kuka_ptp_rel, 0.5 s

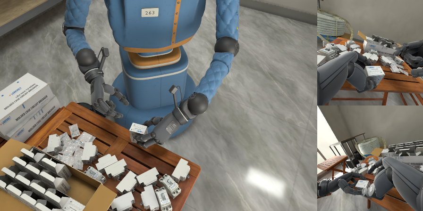R joints -11 19 5 137 23 -42 62, 491 -228 134, 46 68 -58, 84 -54 4, 29, tips 17 15 123, 26 78 125, 6 44 75, -13 40 67. L joints 51 -1 -49 67 71 -43 10, 548 -175 56, -44 -69 -58, -84 54 1, 35, tips 17 -21 123, 26 -73 125, 6 -73 124, -13 -42 57. Torso joints 113. Camera 1013 -234 764, -62 16 -77, 26 97 0

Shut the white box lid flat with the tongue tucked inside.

R: PTP_REL {A1 -2.90, A2 2.97, A3 4.19, A4 2.71, A5 3.91, A6 -0.18, A7 0.82}
R: GRIP(31.4)
L: PTP_REL {A1 1.73, A2 3.59, A3 1.92, A4 3.85, A5 1.54, A6 -3.70, A7 1.71}
L: GRIP(59.3)
L: SET_thumb({thumb_x -0.1, thumb_y 10.8, thumb_z 0.0})
L: SET_index({index_x 1.2, index_y -10.1, index_z 0.1})
L: SET_middle({middle_x 0.0, middle_y -10.2, middle_z 0.0})
L: SET_ring({ring_x 0.2, ring_y 1.2, ring_z 9.4})
